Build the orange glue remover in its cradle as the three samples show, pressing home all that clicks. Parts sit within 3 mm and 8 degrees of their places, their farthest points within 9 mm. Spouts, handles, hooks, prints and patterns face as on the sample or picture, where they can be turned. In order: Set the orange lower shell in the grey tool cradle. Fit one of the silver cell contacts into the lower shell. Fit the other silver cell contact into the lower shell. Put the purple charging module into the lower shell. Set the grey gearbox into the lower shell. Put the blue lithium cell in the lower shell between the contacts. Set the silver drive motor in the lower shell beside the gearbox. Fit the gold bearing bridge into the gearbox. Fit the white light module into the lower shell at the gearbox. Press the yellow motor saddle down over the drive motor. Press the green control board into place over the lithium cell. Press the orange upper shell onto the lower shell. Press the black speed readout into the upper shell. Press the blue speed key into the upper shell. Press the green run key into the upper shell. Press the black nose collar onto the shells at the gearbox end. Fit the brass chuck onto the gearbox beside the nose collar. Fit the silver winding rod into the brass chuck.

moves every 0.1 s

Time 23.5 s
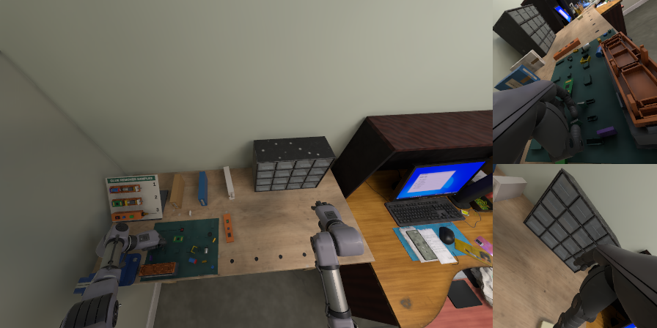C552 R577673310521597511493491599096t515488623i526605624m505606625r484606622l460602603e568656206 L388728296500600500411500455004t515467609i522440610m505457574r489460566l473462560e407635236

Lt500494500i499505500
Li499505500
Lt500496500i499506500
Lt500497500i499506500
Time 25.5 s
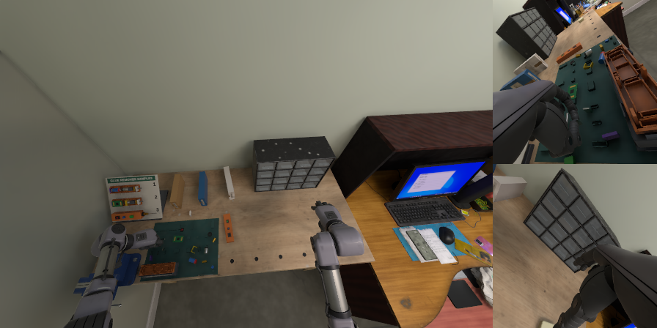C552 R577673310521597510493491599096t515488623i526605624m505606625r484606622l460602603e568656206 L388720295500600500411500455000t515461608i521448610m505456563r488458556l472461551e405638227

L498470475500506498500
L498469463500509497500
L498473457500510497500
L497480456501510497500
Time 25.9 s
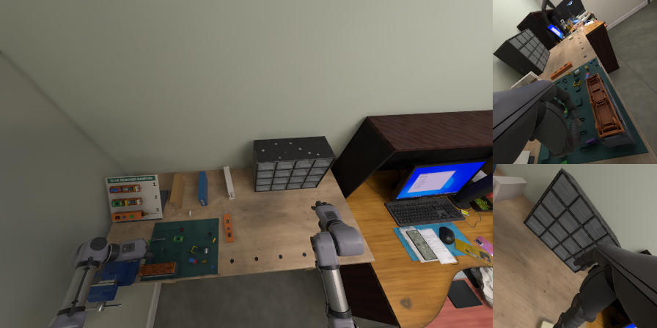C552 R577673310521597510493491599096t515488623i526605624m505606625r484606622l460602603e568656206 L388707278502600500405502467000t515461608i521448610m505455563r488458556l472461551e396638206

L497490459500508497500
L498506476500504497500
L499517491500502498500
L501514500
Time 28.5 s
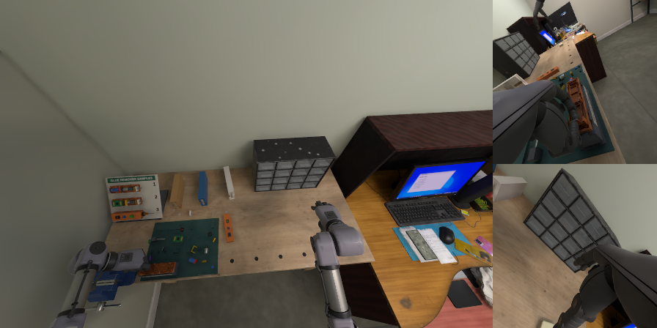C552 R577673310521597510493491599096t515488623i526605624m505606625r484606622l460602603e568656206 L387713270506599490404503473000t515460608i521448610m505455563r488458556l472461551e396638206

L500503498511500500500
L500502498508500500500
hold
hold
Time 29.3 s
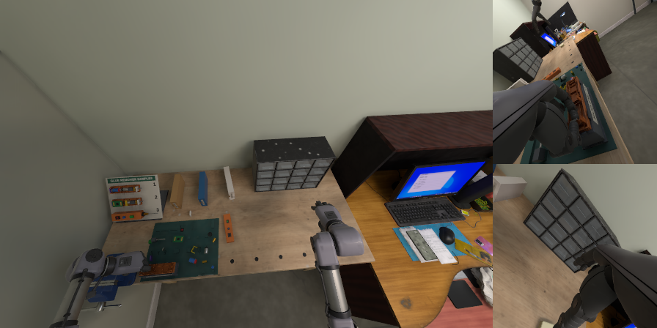C552 R577673311521597511493491599096t515488623i526605624m505606625r484606622l460602603e568656206 L387714270505600500404505473000t515461608i521448610m505455563r488457556l472460551e394637200

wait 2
L500502499t502490495i499510493
L500500500t500499500i500501500
L500499500t500501500i500499500
hold
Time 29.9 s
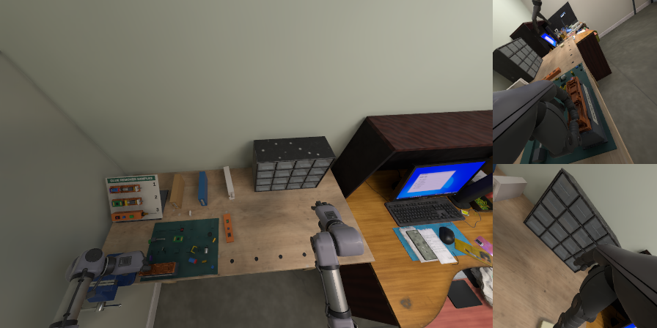C552 R577673310521597510493491599096t515488623i526605624m505606625r484606622l460602603e568656206 L387714270505600500404505473000t514461609i521448610m505455563r488457556l472460551e394637200

Lt500501500i500499500
L500498500t500501500i500499500
L500488501t500505499i500495499m500500501
L502481506500501501500t501507499i501493499m500501505r500502504l500501504
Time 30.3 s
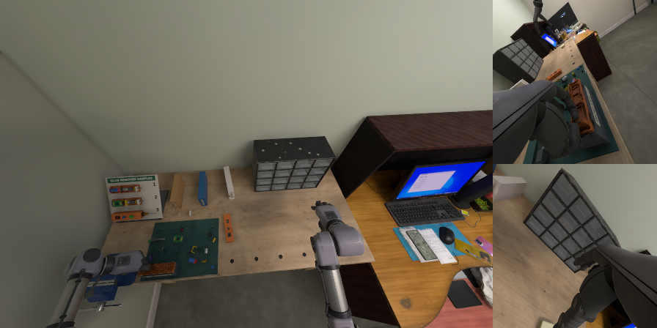C552 R577673310521597510493491599096t515488623i526605624m505606625r484606622l460602603e568656206 L387711270505600500404505473000t514465608i522444609m505456564r488457556l472460551e393636199

L508490522500504502500t501505500m500502507r500503506l501503505
L515506540500508502500t501501500m500501507r500503507l501502506
L519518548500510503500t500499501m500500506r500501506l500501504
L518524546500510503500l500500503
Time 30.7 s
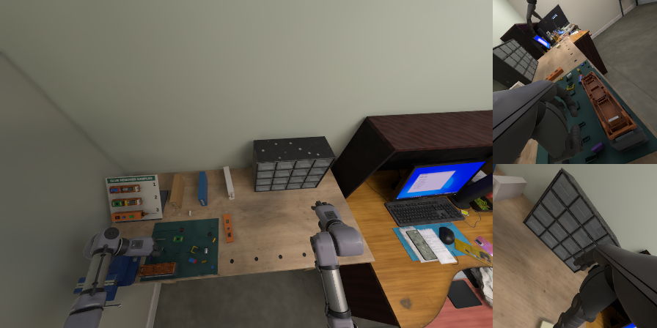C552 R577673311521597511493491599096t515488623i526605624m505606625r484606622l460602603e568656206 L393714287502600500401502485004t515468608i522440609m505457573r489460565l473462558e402640217

L513526530500507503500
L507524515500504502500
L503516505m500500501
hold
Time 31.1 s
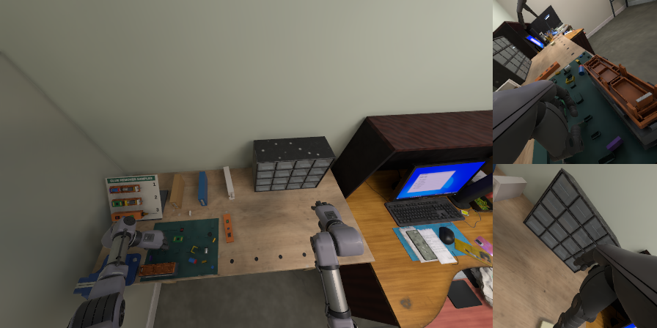C552 R577673310521597511493491599096t515488623i526605624m505606625r484606622l460602603e568656206 L395722293500600500400500490004t515467609i522439609m505457574r489460566l473462559e410636236

hold
hold
L503506500500501503500
L504511499501502504500
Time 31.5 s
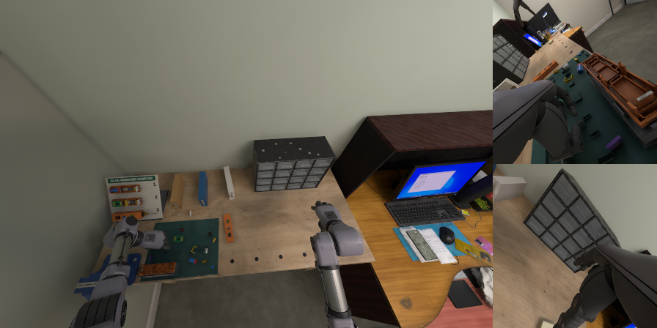C552 R577673310521597511493491599096t515488623i526605624m505606625r484606622l460602603e568656206 L396724293497600500400497491004t515467609i522439609m505457574r489460566l473462559e411637236

L504512499501501503500
L501510499
L500506501
hold
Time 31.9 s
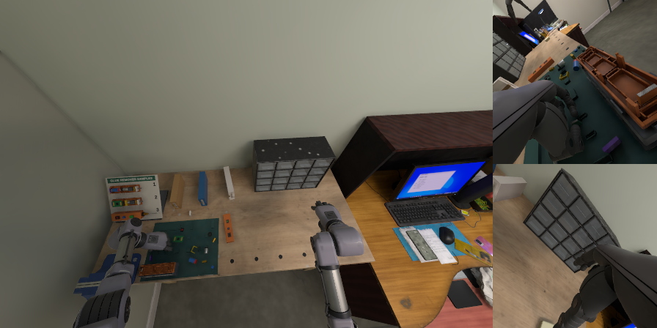C552 R577673310521597511493491599096t515488623i526605624m505606625r484606622l460602603e568656206 L397728293496600501400496491004t515467609i522439609m505457574r489460566l473462559e413637238

hold
hold
Lt500498499i500501500
Lt500495499i499504500
Lt500495500
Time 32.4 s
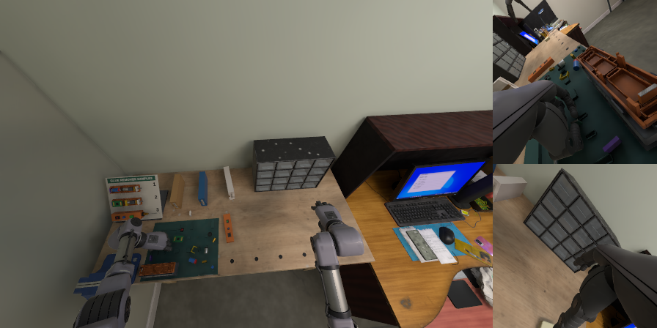C552 R577673310521597510493491599096t515488623i526605624m505606625r484606622l460602603e568656206 L397728293496600501400496491000t515464608i522442609m505457574r489460566l473462559e413637238

Li499505500
Lt500497500i499505500
Lt500497500
Lt500497500i499505500
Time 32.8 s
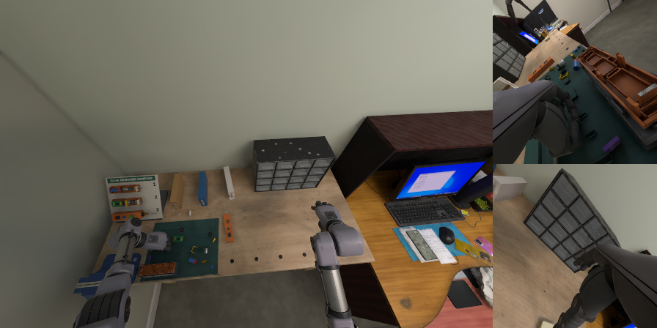C552 R577673310521597510493491599096t515488623i526605624m505606625r484606622l460602603e568656206 L397728293496600501400496491000t515461609i521447610m505457574r489460566l473462559e413637238

Lt501498498i500503498
Lt502490494i499510493m500500497r500500498l500500498
Lt504483488i499516487r500500497
Lt504481487i499517486m500500497l500500497
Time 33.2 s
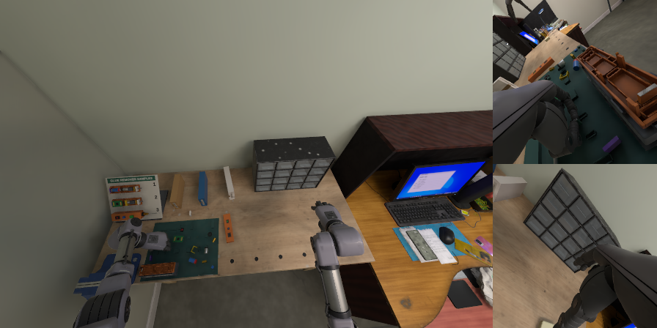C552 R577673310521597510493491599096t515488623i526605624m505606625r484606622l460602603e568656206 L397728293496600501400496491000t515460608i521448609m505457572r489460563l473462557e413637238

Lt504480487i498518486m500500497r500500497
Lt504480488m500500497r500500497l500500498
Lm500500497l500500498
Lm500500497r500499497l500500498
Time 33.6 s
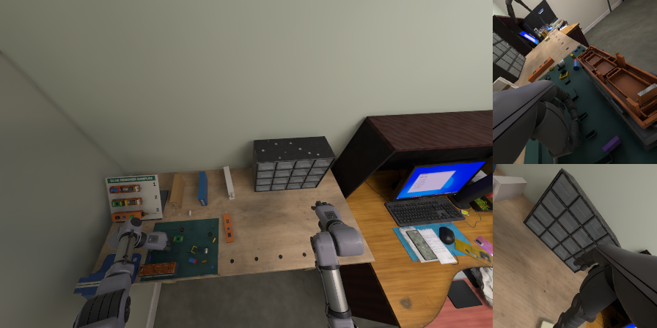C552 R577673310521597511493491599096t515488623i526605624m505606625r484606622l460602603e568656206 L397728293496600501400496491000t515460608i521448609m505457568r489460560l473462555e413637238

L500499500
L500497500m500500497r500499497l500499498
L500494499
L500487497
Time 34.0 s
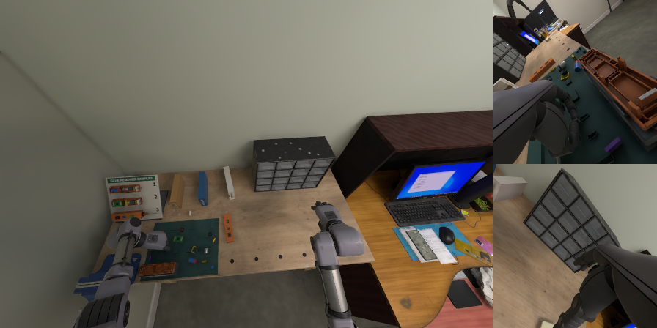C552 R577673310521597511493491599096t515488623i526605624m505606625r484606622l460602603e568656206 L397725293496600501400496491000t515460608i521448609m505457565r488459557l473461552e413638236

L500480492499499499500m500499498r500499499l500499499
L500474483499496498500
L500469475500493497500
L500464467500491496500
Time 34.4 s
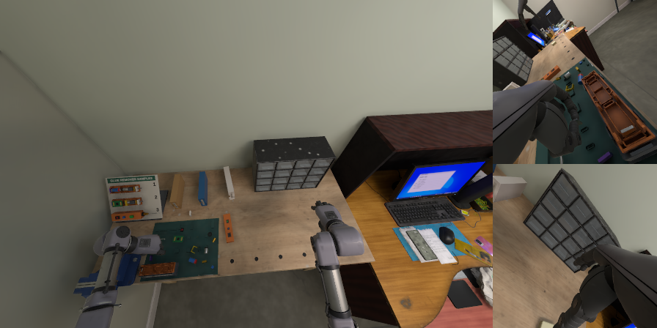C552 R577673310521597510493491599096t515488623i526605624m505606625r484606622l460602603e568656206 L397713284498600500401498484000t515460608i521448609m505456563r488458556l472461552e407643217

L501465464500491495500
L502479466500492495500
L502496471500494495500
L501511483
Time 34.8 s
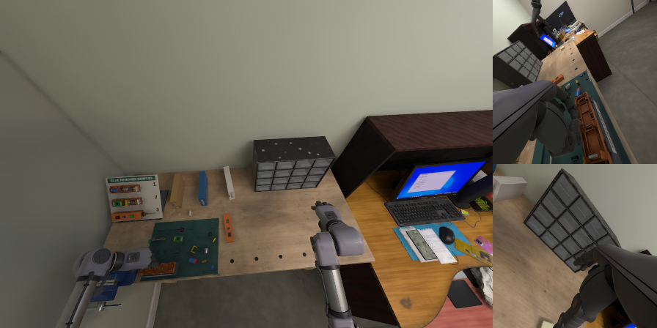C552 R577673310521597510493491599096t515488623i526605624m505606625r484606622l460602603e568656206 L398706271503600500403503474000t515460608i521448609m505456563r488458556l472461552e395638195

L500519495
L501514501
L500505500
hold
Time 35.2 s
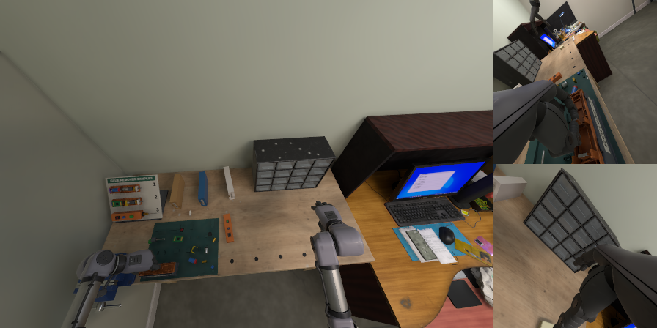C552 R577673310521597510493491599096t515488623i526605624m505606625r484606622l460602603e568656206 L398711271504600500404504474000t515460608i521448609m505456563r488458556l472461552e397639195

L500500500
L500500501499500500500
L499502501494499499500
L499503501490499499500
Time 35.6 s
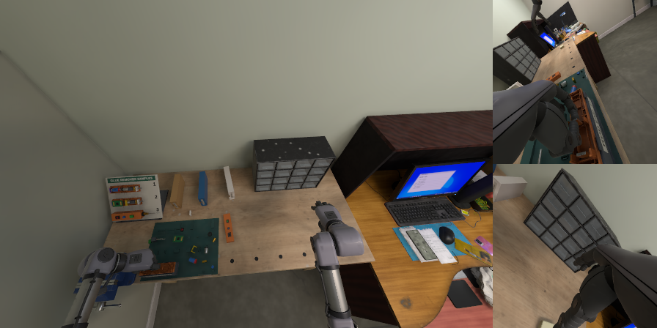C552 R577673310521597510493491599096t515488623i526605624m505606625r484606622l460602603e568656206 L397712271505600495404504473000t515460608i521448609m505456563r488458556l472461552e397640198

L500503501493500500500
L500503500
L500502499499500500500
hold
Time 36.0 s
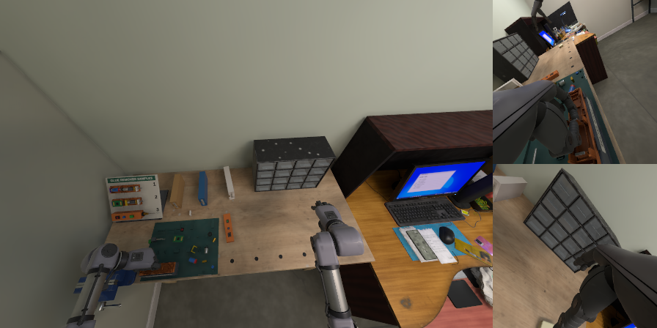C552 R577673310521597511493491599096t515488623i526605624m505606625r484606622l460602603e568656206 L398713271505599490404502473000t515460608i521448609m505456563r488458556l472461552e399641201

L500500500
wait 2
L500500501
L500501502
L500501503
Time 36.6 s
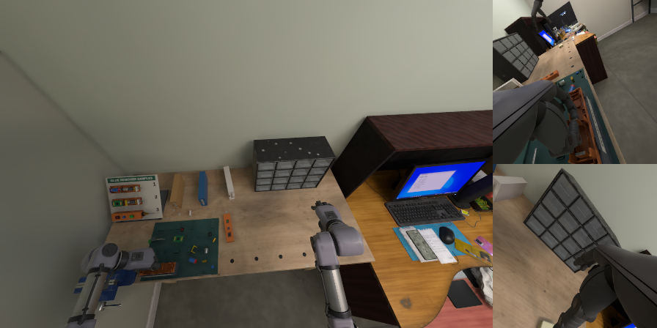C552 R577673310521597510493491599096t515488623i526605624m505606625r484606622l460602603e568656206 L398713271505599490404502473000t515460608i521448609m505456563r488458556l472461552e400641202

hold
hold
L500501501
hold
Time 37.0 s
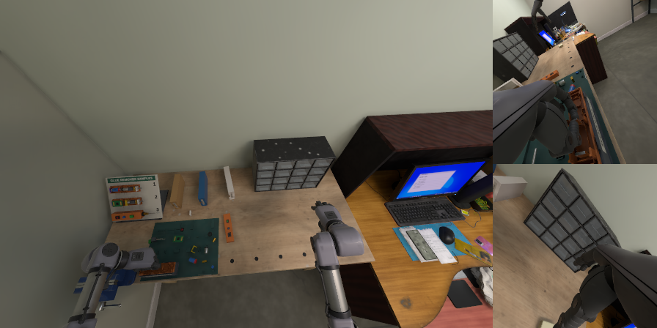C552 R577673310521597510493491599096t515488623i526605624m505606625r484606622l460602603e568656206 L398713271505599490404502473000t515460608i521448609m505456563r488458556l472461552e400641202

hold
L500501501501500500500
L500502500506500500500
L500504498510500501500
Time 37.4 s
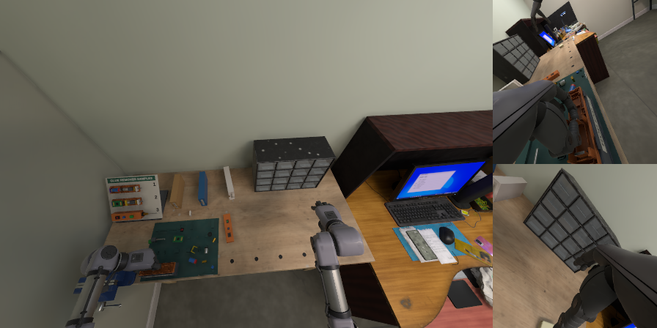C552 R577673310521597510493491599096t515488623i526605624m505606625r484606622l460602603e568656206 L398714271505600495404504473000t514460608i521448609m505456563r488458556l472461552e399641200

L500503498508500501500
hold
hold
L500502500
L500503499
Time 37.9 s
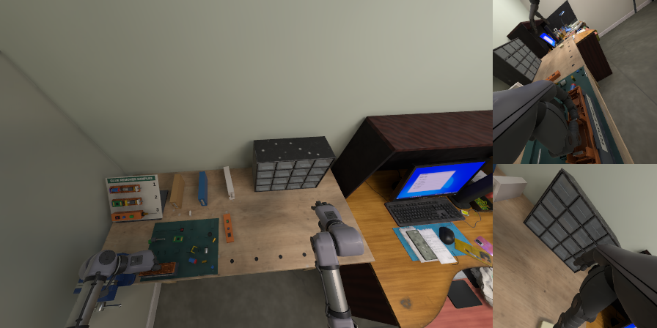C552 R577673310521597511493491599096t515488623i526605624m505606625r484606622l460602603e568656206 L398714271504600500404504473000t514460608i521448609m505456563r488458556l472461552e398640197

L500503499
hold
hold
L500501500t502490495i499510494
L500500500t500499500i500501500
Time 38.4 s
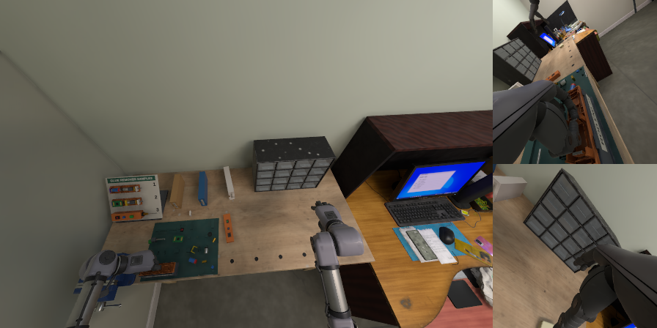C552 R577673310521597510493491599096t515488623i526605624m505606625r484606622l460602603e568656206 L398714271504600500404504473000t514460608i521448609m505456563r488458556l472461552e398640197

Lt500501500i500499500
L500500500
Lt500501500i500499500
L500498500t500501500i500499500
L500489500t500504500i500496500
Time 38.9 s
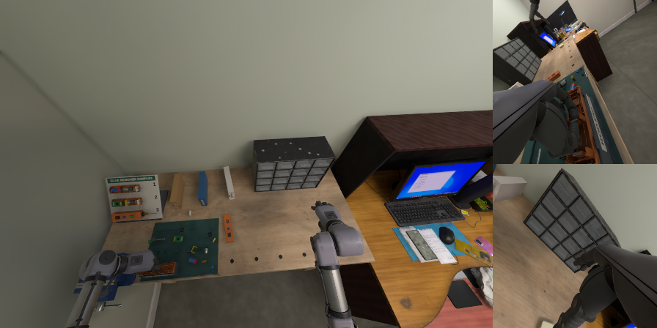C552 R577673310521597510493491599096t515488623i526605624m505606625r484606622l460602603e568656206 L398714271504600500404504473000t514462608i521446610m505456563r488458556l472461552e398640196

L497482502499500500500
L485487513496497502500m500500502r500501502l500501502
L474498525492493504500t501500500m500501506r500501505l500501504
L470511530490491505500m500502507r500502506l500501505
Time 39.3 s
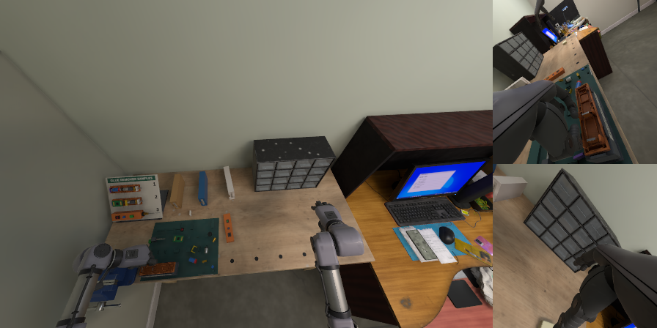C552 R577673310521597510493491599096t515488623i526605624m505606625r484606622l460602603e568656206 L391709276502600494405500468001t514465608i522442610m505456566r488459558l473461554e396639203

L472523527489492505500t501500500m500501507r500501506l500501505
L484527516492495504500m500500505r500501505
L496525506l500500502
L500516499m500499502r500500502l500500501
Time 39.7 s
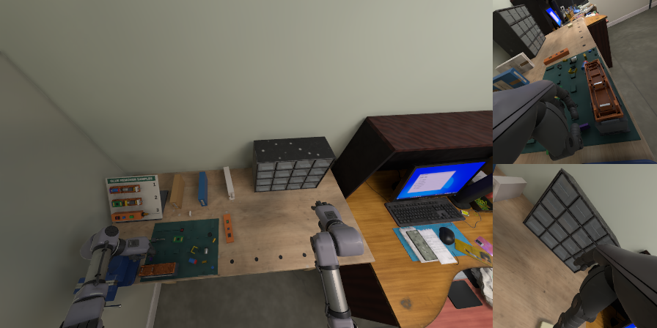C552 R577673310521597511493491599096t515488623i526605624m505606625r484606622l460602603e568656206 L384719283498599483408492461000t515465608i522442610m505457573r489460565l473462559e403638225

Ll500500501
hold
L500501500
hold
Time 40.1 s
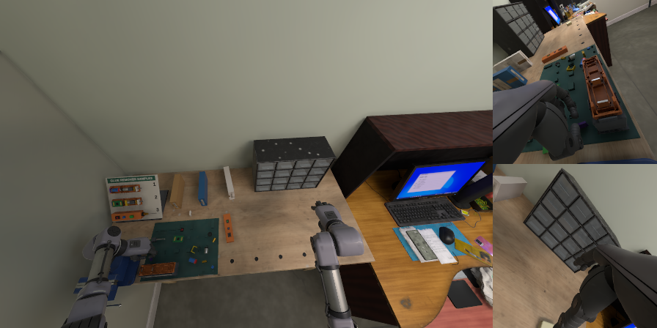C552 R577673310521597510493491599096t515488623i526605624m505606625r484606622l460602603e568656206 L383721283497599483408491461001t515465608i522442610m505456574r489460566l473462559e403638225

hold
L500489500t500502500i500498500
L500478498500499499500t500503500i500497500
L498470493499499499500
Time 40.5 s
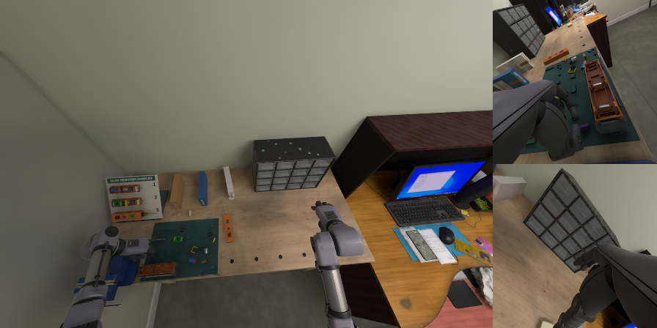C552 R577673310521597510493491599096t515488623i526605624m505606625r484606622l460602603e568656206 L384716282498599484408491461003t515467608i522441610m505456574r489460566l473462559e401638221

L498467489498499498500
L499469489
L499475490499500498500
L499485494499500498500
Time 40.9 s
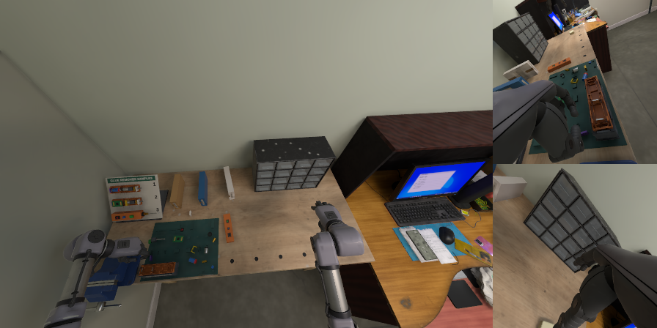C552 R577673310521597510493491599096t515488623i526605624m505606625r484606622l460602603e568656206 L383703278500598482408492460005t515468608i522440610m505456574r489460566l473462559e394636210

hold
hold
hold
B501500500
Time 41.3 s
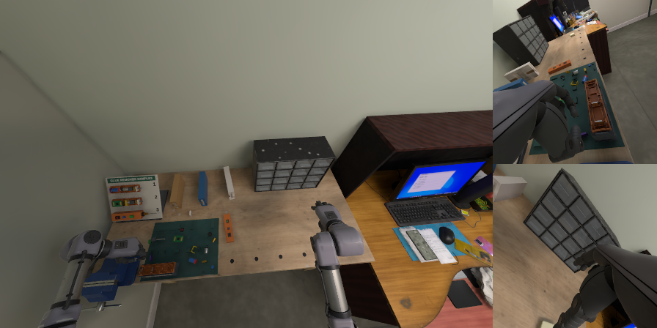C552 R577673310521597510493491599096t515488623i526605624m505606625r484606622l460602603e568656206 L383702277501598481408493460005t515468608i522440610m505456574r489460566l473462559e393635210

B508500498
B519499495
B524499493
B517499495
